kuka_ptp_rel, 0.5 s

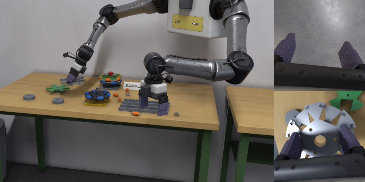R joints 56 69 -96 94 35 -52 -81, 470 -528 127, 36 -35 -86, -70 -71 0, 80. L joints 44 37 -46 85 54 -98 32, 561 289 209, 0 0 -100, 0 100 0, 94. Torso joints 530. Base. Camera 1334 1137 645, -60 -74 -31, -78 63 2

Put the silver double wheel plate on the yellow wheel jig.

R: PTP_REL {A1 -0.12, A2 0.10, A3 -0.04, A4 0.18, A5 -0.12, A6 -0.02, A7 0.15}
R: GRIP(59.6)
L: PTP_REL {A1 -0.19, A2 0.13, A3 0.02, A4 0.26, A5 0.04, A6 -0.02, A7 0.11}
SET_base({forward -29.4, left 33.0, turn_left -4.13})
